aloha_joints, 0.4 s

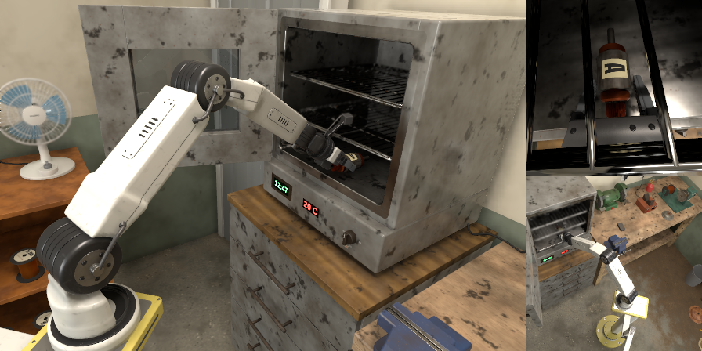R joints 29 44 79 103 -15 86, 690 -380 203, 56 -60 -57, -73 -68 0, 54. Camera -247 -339 610, 88 17 -45, 21 -98 3
[0.512, 0.765, 1.379, 1.806, -0.257, 1.509, 0.79]

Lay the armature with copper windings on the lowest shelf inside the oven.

[0.509, 0.755, 1.402, 1.763, -0.256, 1.556, 0.84]
